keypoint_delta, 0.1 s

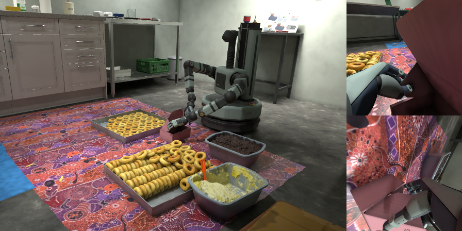R 129 712 2048, -67 63 -40, 69 34 -64, 81, tips 13 -11 103, 18 89 104, 3 90 105, -10 90 103. L -7 706 1873, -61 66 44, 67 13 73, 0, tips 14 -31 104, 22 -41 104, 3 -42 104, -11 -48 101. Base. Camera 834, 1 31 95, 100 -4 0

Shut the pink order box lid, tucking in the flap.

R495510508495478475501494493t500500500i500500500m500500500r500500500 L500500500500500500500500500t499489496i494510495m500501499r500500500 B500500500
